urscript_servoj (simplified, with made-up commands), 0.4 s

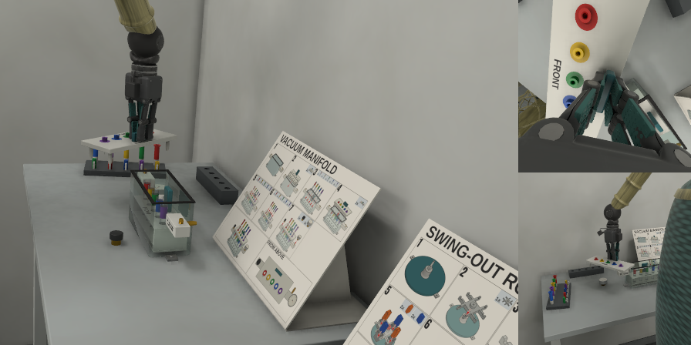R joints 142 3 23 110 -27 -39 13, 681 -42 197, 0 -1 -100, 44 -90 1, 12. Torso joints 698. Camera 124 -1521 576, 51 82 -28, 86 -50 10
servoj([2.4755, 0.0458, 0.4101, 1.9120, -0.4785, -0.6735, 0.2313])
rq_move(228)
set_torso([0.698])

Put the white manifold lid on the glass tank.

servoj([2.5605, 0.3306, 0.4014, 2.0600, -0.7355, -0.7696, -0.3158])
rq_move(255)
